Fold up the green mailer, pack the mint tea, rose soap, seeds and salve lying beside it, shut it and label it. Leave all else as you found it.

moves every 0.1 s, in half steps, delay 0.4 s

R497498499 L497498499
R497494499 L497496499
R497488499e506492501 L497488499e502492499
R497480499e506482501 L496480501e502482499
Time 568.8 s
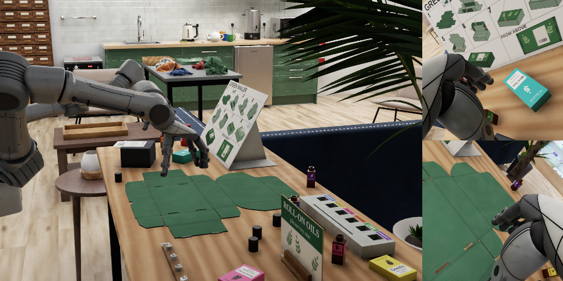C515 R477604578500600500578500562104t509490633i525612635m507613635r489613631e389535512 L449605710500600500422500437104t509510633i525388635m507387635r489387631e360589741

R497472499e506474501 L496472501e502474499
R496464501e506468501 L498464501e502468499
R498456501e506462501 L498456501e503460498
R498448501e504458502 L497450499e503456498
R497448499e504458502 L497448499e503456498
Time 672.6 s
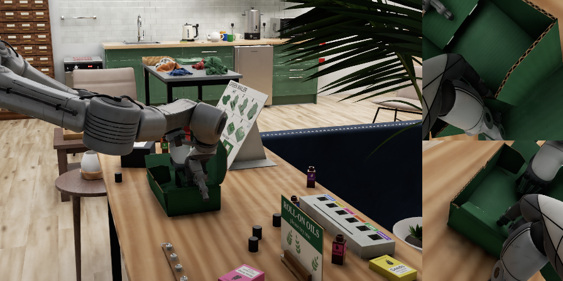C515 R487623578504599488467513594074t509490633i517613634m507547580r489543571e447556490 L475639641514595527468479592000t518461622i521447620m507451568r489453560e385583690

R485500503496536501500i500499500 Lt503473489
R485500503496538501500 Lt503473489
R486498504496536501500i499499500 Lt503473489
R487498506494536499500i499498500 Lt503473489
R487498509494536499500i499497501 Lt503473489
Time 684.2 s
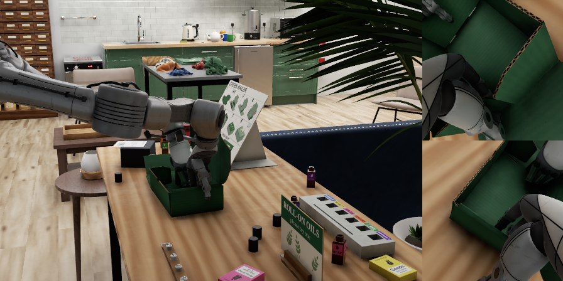C515 R490624579514594468467535588051t511507635i516601636m507546572r489544568e452549501 L475639641514595527468479592000t518461622i521447620m507451568r489453561e385583690

Rt499502500i500494500 Lt503473489
Rt500504500i501492500 Lt503473489
R504524485491502501500t500504500i501491500 Lt503473489
R503516483487502499500t500503499 Lt503473489
R505510482484500498500t499495500i500498500m500500506r500499504 Lt503473489
R504504485483500497500t499494500m500500506 Lt503473489
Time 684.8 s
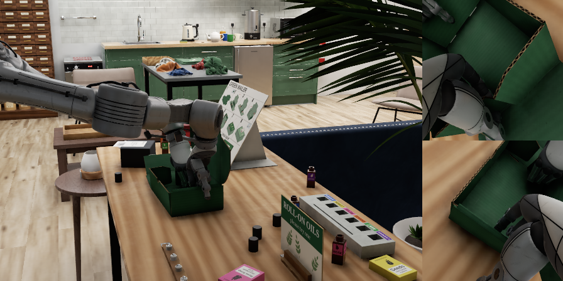C515 R490625579515593467467537587047t512509634i516598636m507546571r489544568e452549502 L475639641514595526468479592000t518461622i521447620m507451568r489453560e386583689

R504504485483502497500i500495500m500500506r500500503 Lt503473489
R504506488486500497500m500501506 Lt503473489
R502510489489500498500i501489501m500501507 Lt503473489
R502516489490500499500i501487502m500501508 Lt503473489
R502522489i501485502m499502508 Lt503473489
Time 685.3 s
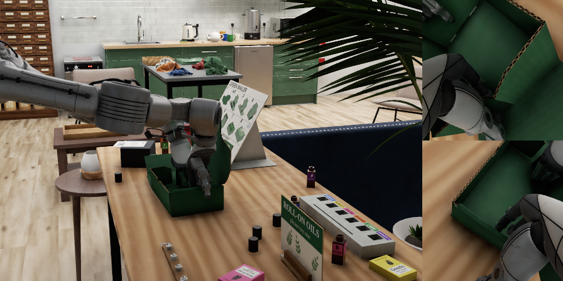C515 R490624578517589459469545584050t511507634i516602635m507546575r489543571e453547505 L476639641514595527468479592000t518461622i521447620m507451568r489453560e386583689

R503526486493502500500i501485502m499503508 Lt503473489i503516490
R504528485i501485501 Lt503473489
Ri501485501 Lt503473489
R503526483494500502500i501485500m499504508 Lt503473489
Rm499504509 Lt503473489
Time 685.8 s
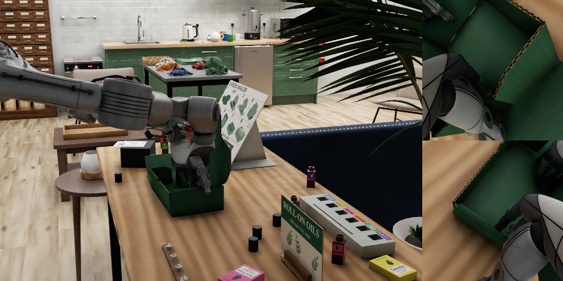C515 R490623578519587454469549581050t511507634i516601635m507544578r489544572e453547507 L476639641514595527468479592000t518461622i521447620m507451568r489452560e386583689

Ri501486500m500505509 Lt503473489
R505520482 L501516504t503473489
R503512483491502501500m500505510 L501512504t503473489
R503506486490502499500i501486500m499505510 L501508504t503474489
R501504490490500499500 L501502504t503474488
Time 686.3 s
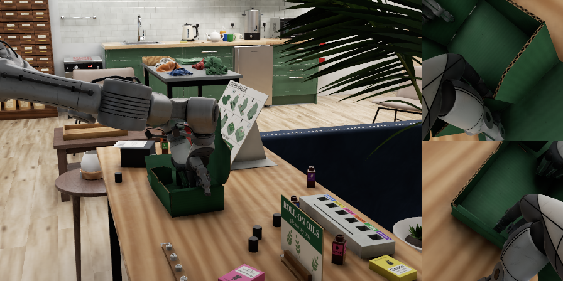C515 R490624579519587454470550581048t511507634i516596635m506545578r489544572e453547507 L476639641514595527468479592000t518461622i521447620m507451568r489452560e386583689

R500504493 L502498506t503474488
R499504491493500500500m500503506 L502496506t503474488
R499506491m500502504 L499494506t503474488
R497512492m500501503 Lt503474488i503517488
R497516492m500501502 Lt503474488
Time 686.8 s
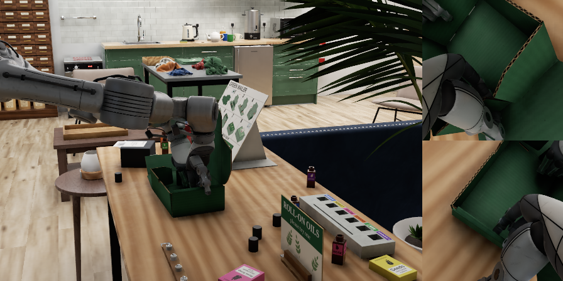C515 R491623579520585451470553580049t511507634i516595635m506549583r489544572e454546508 L476639641513595527469478592000t518461622i521446621m507451568r489452561e386583690

R497518492m500501502 Lt503474488
R497520492 Lt503474488
R499522491i501492500 Lt503474488
R498520489i501494500m499501504 Lt503474488
Ri501497500 Lt503474488
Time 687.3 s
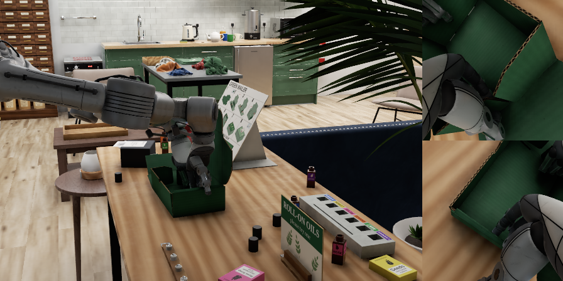C515 R490624579520584450470554579047t511507634i516591635m507548581r489544572e454546509 L476638641513595528469477592000t518460622i521446622m507451568r489452561e386582690

Ri501499500 Lt503474488
R498516487i501500501m500501506 Lt503474488
Ri501502501 Lt503474488
R498518487i500502500 Lt503474488
R498520487493500500500i500502500 Lt503474488
R500522486490500499500i500502500m500501507 Lt503474488
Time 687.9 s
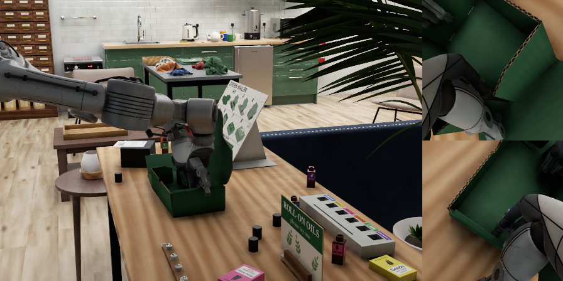C515 R490625580520584450470554579045t511506634i517589635m506547579r489544572e454547510 L476638641513595528469477592000t518460623i521446622m507451568r489452562e386582690

R500526486490500499500i500502500m500502508 Lt503474488
R499526484492500498500m500502509 Lt503474488
R500528483493500500500i499501500 Lt503474488
R500528483493502500500 Lt503474488
Rm499502511 Lt503474488
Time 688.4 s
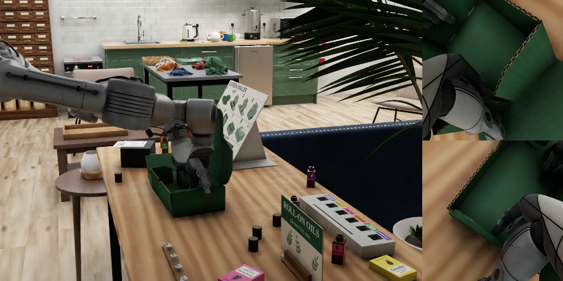C515 R490626580521582447471557577047t511506634i517593636m507546577r489544572e454547512 L476638641513595528470477592000t518460623i521446622m507451568r489452562e387582689

Rm499504513 Lt503474488
R501522480m499504514 Lt503474488
Rm499505515 Lt503474488
Ri505488501m500502509 Lt503474488
Ri505487501 Lt503474488
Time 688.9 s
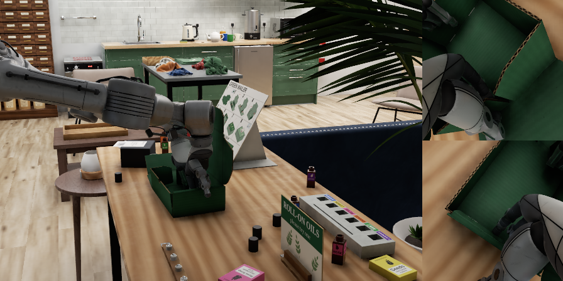C515 R490627580523580445472560575047t511506634i516595636m507545575r489544572e454548513 L476638641513595528470477592000t518460623i521446622m507451568r489452562e387582689

Ri505487500m500502508 Lt503474488i503517488
Ri504487500 Lt503474488
Ri504487500 Lt503474488r500501499
Ri504487499m500501506 Lt503474488
Ri503486499 Lt503474487
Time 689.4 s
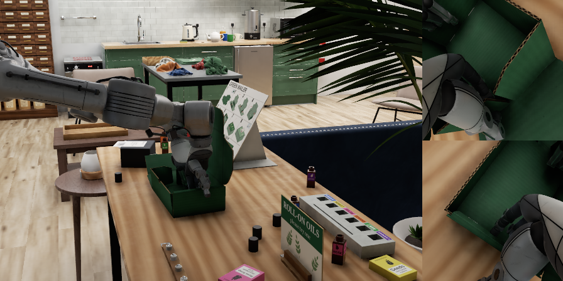C515 R490627580523580445472560575045t511506634i520591637m507545575r489544572e454548513 L476638641513595528470477592000t518460623i521446622m507451568r489452562e387582689

Ri503486499 Lt503474487
Ri502487498 Lt503474487
Ri502487498 Lt503474487
Ri500487498m500500504 Lt503474487
Ri499487498 Lt503474487
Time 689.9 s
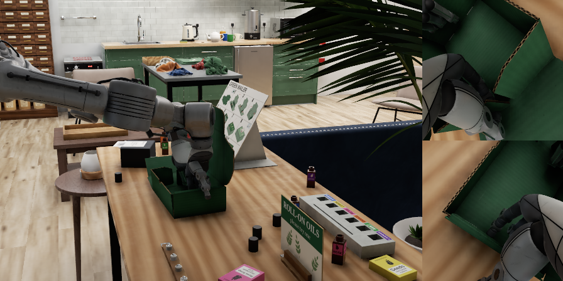C515 R490628580522580445473560575042t511506634i525584637m507546574r489544572e454548513 L476638640513595528470477592000t518460623i521446622m507451568r488451562e387582689

Lt503474487
Ri499490499m500500503 Lt504473487r500502499
R500500486502500503500i500496500m500500501 L499500510t504473487
R499490488508500504500i501501500m500500499 L502500506t504473487
R500484486514500507500t500499500i501501500e497492471 L501500502t504473487
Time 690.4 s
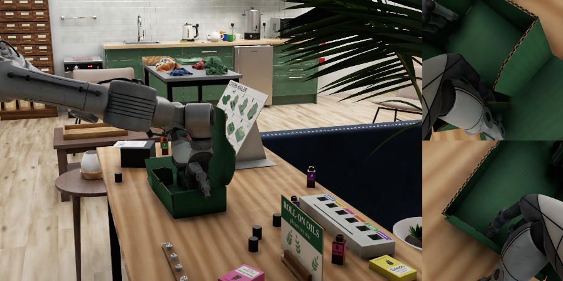C515 R490629579522580444473560575040t511507634i527579636m507547576r489544572e454548513 L476638640513595529470476593000t518461623i521446622m507451568r488451563e387582689

R502482482521500510500i501502500 L500500500t504473487
R505482479528500513500t499498500i500501500 Lt504473487
R504486478533500514500t500497500i500502501 Lt504474487
R503490483535500513500t499495500i498508501m500500501 Lt504474487i504518487r501501498
R504494485532500512500i494514500m500500503 Lt504474487
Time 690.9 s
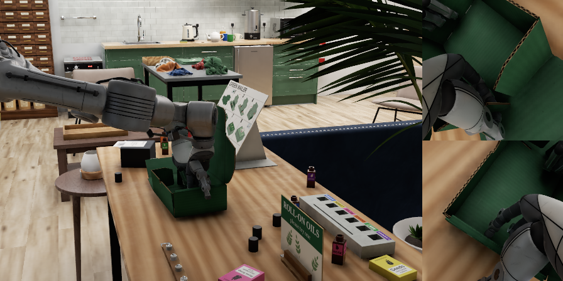C515 R490626578518586452470551581043t511506634i528582636m507548576r489544572e453547507 L477638639514595528470477593000t518460623i521446622m507451568r488451563e387582689

R504500488528500510500i490516498m500500504 Lt503474487
R503506493526500509500i490514497 Lt503474487
R501508494516500506500i492510497 Lt503474487
R499510498507500503500i492505498m499500501 Lt503474487
Ri494501499 Lt503474487i504517487
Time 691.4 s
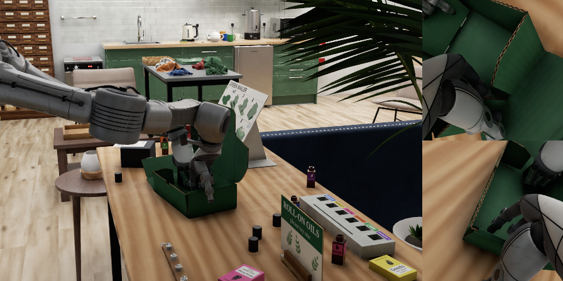C515 R491625575508598480466522591056t510501634i522599637m507547578r489544572e450551494 L476638640513595527468478592000t518460623i520446622m507451568r489453561e387582689

Ri497498500m499500502 Lt503474487
Ri500496501m500500503 Lt503474487
Ri501495501 Lt503474487
Ri503496501m500501503 Lt503474487
Ri507492502m500501503 Lt503474487
